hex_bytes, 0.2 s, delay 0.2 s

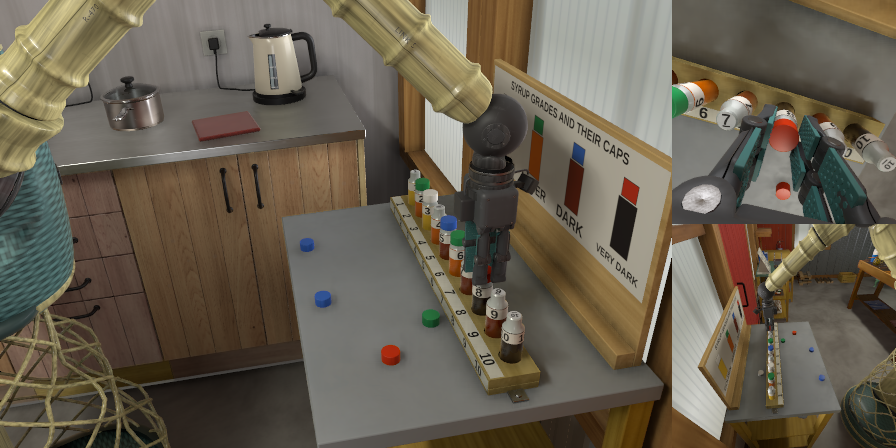R 197 522 775, -1 100 0, 16 0 -99, 26. Base. Camera 1497, -3 49 87, 100 7 0

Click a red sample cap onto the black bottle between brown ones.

80980282C800800800FFF800800800
